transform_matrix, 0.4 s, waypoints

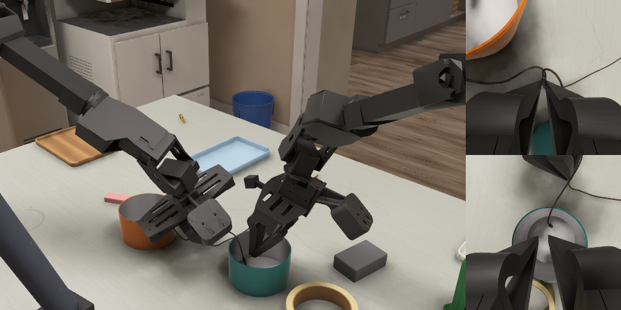R 263 -87 55, -18 30 -94, 98 17 -13, 13. L 283 21 15, 39 -10 -92, 84 -38 39, 5. Camera -248 -401 512, 73 51 -45, 57 -82 0
right matrix: -0.119 0.976 -0.180 0.263 0.937 0.170 0.304 -0.087 0.327 -0.132 -0.936 0.055; gripper: 0.013
left matrix: 0.389 0.837 0.385 0.283 0.919 -0.381 -0.100 0.021 0.063 0.393 -0.917 0.015; gripper: 0.005

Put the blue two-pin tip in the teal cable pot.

right matrix: -0.135 0.979 -0.151 0.242 0.934 0.177 0.311 -0.136 0.331 -0.099 -0.938 0.110
left matrix: 0.385 0.840 0.382 0.283 0.921 -0.376 -0.101 0.022 0.059 0.390 -0.919 0.015; gripper: 0.020
